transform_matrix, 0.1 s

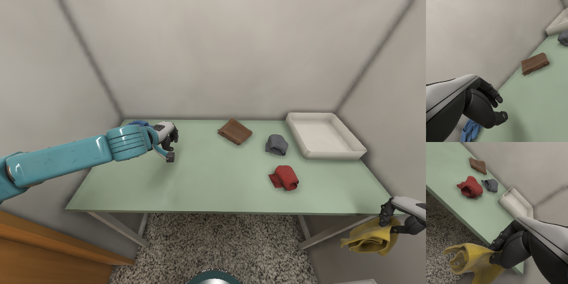R 242 -513 887, -7 1 -100, 99 -8 -7, 2, tips 7 31 124, 21 45 124, 5 52 127. L 538 105 964, 26 -7 -96, -93 24 -26, 20, tips 15 -29 124, 21 -64 125, 4 -64 125. Base. Head -5 46. Camera 148 -7 1366, 69 -6 -72, -9 -100 0
right matrix: 0.082 0.994 -0.069 0.242 0.997 -0.082 0.011 -0.513 0.005 -0.070 -0.998 0.887; gripper: 0.002; thumb: 0.007 0.031 0.124; index: 0.021 0.045 0.124; middle: 0.005 0.052 0.127
left matrix: -0.253 -0.933 0.255 0.538 -0.967 0.244 -0.067 0.105 0.000 -0.264 -0.965 0.964; gripper: 0.020; thumb: 0.015 -0.029 0.124; index: 0.021 -0.064 0.125; middle: 0.004 -0.064 0.125
base: 0.000 0.000 0.000
head: -0.088 0.803

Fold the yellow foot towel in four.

right matrix: 0.082 0.993 -0.086 0.249 0.997 -0.081 0.012 -0.513 0.005 -0.087 -0.996 0.867; gripper: 0.000; thumb: 0.019 0.068 0.108; index: 0.018 0.026 0.113; middle: 0.005 0.035 0.118
left index: 0.021 -0.065 0.126
